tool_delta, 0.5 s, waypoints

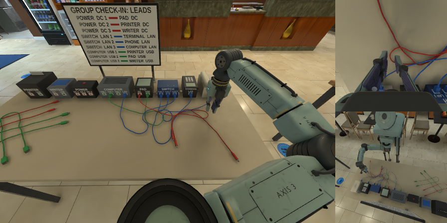R 221 427 439, 0 100 0, -100 0 3, 18. Base. Head 0 46. Camera 1295, 0 72 70, 100 0 0

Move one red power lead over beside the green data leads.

R498496504500500498500 B500500500 E501500
